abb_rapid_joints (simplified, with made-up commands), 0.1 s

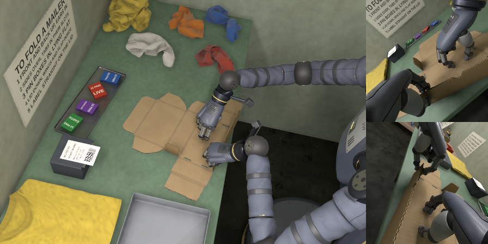R joints 45 21 -50 82 66 -69 -37, 548 -32 17, 1 -2 -100, 23 97 -1, 33, tips 15 23 124, 23 70 125, 6 72 125, -10 40 65, -22 39 59. L joints 33 31 -55 119 12 -89 63, 483 93 45, 4 -5 -100, -100 -3 -4, 0, tips 13 -42 121, 23 -57 123, 6 -56 122, -10 -42 57, -22 -42 51. Torso joints 690. Base. Camera 398 848 1246, 17 -58 -80, -92 -37 7
T_ROB_R: MoveAbsJ [44.5,21.1,-49.9,82.1,66.0,-69.2,-37.1], v10, fine, tool0;
T_ROB_R: g_MoveTo 33.0;
T_ROB_R: Set_thumb [14.5,22.7,124.5];
T_ROB_R: Set_index [23.0,69.8,124.7];
T_ROB_R: Set_middle [6.3,71.6,124.8];
T_ROB_R: Set_ring [-9.5,40.3,64.7];
T_ROB_R: Set_little [-21.5,39.4,58.7];
T_ROB_L: MoveAbsJ [32.6,30.5,-55.2,119.1,11.9,-89.0,63.1], v10, fine, tool0;
T_ROB_L: g_MoveTo 0.0;
T_ROB_L: Set_thumb [12.8,-41.6,121.0];
T_ROB_L: Set_index [22.9,-56.6,123.1];
T_ROB_L: Set_middle [5.8,-55.6,121.8];
T_ROB_L: Set_ring [-10.1,-41.7,56.5];
T_ROB_L: Set_little [-21.8,-41.8,51.1];
Set_torso [690.3];
Set_base [0.0,0.0,0.0];

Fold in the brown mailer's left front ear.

T_ROB_R: MoveAbsJ [43.9,21.1,-50.5,80.6,65.5,-68.8,-38.1], v100, fine, tool0;
T_ROB_R: g_MoveTo 34.2;
T_ROB_R: Set_thumb [14.7,22.5,124.7];
T_ROB_R: Set_index [23.5,71.1,125.3];
T_ROB_R: Set_middle [6.3,70.8,124.7];
T_ROB_R: Set_ring [-9.5,40.2,64.8];
T_ROB_R: Set_little [-21.2,39.4,58.4];
T_ROB_L: MoveAbsJ [32.7,30.0,-55.3,118.7,12.2,-89.0,63.0], v40, fine, tool0;
T_ROB_L: Set_thumb [20.0,-64.9,110.4];
T_ROB_L: Set_index [20.9,-43.6,119.1];
T_ROB_L: Set_middle [4.8,-42.6,115.8];
T_ROB_L: Set_ring [-10.6,-41.9,56.5];
T_ROB_L: Set_little [-21.2,-41.1,51.3];
Set_torso [689.4];
